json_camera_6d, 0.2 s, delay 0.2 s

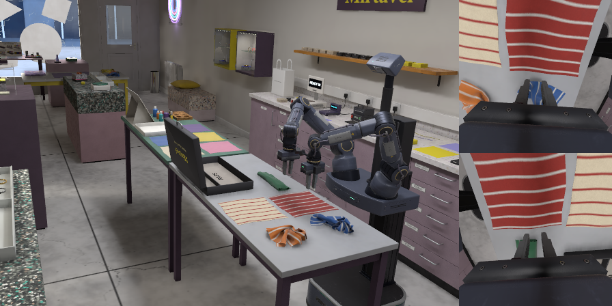R 304 100 2323, -3 95 30, -90 10 -42, 24. L 395 160 2141, -4 95 30, 90 -10 42, 23. Base. Camera 1774, 4 -95 -30
{"right": {"position": [0.304, 0.100, 2.323], "rotation": [0.431, 0.288, -0.855, -0.902, 0.102, -0.420], "gripper": 0.024}, "left": {"position": [0.395, 0.160, 2.141], "rotation": [-0.430, -0.287, 0.856, 0.902, -0.099, 0.420], "gripper": 0.023}, "base": [0.000, 0.000, 0.000]}

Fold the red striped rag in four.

{"right": {"position": [0.267, 0.160, 2.312], "rotation": [0.431, 0.288, -0.855, -0.902, 0.100, -0.420], "gripper": 0.024}, "left": {"position": [0.350, 0.215, 2.146], "rotation": [-0.430, -0.288, 0.856, 0.902, -0.097, 0.421], "gripper": 0.023}, "base": [0.000, 0.000, 0.000]}
